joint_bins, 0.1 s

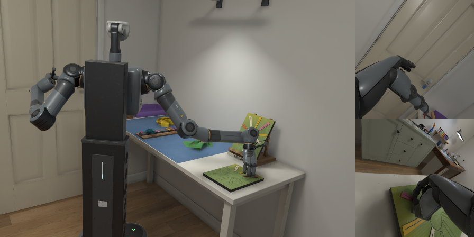R joints -18 33 63 62 -4 -102 114, -74 -746 18, -1 -1 -100, -99 15 1, 0, tips 17 39 107, 24 51 109, 6 44 75, -13 41 67. L joints -51 15 46 141 -95 22 -134, 365 423 380, 91 -40 -12, -41 -90 -11, 96, tips 17 13 122, 29 -106 123, 6 -107 125, -18 -107 121. Torso joints 682. Camera -1472 -352 683, 96 0 -27, 3 -100 8

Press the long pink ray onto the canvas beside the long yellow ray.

128 128 128 128 128 128 128 0 128 129 127 128 126 127 128 128 128 128 128 128 128 128 128 128 128 128 129 255 128 128 128 128 128 128 128 128 128 128 128 128 128
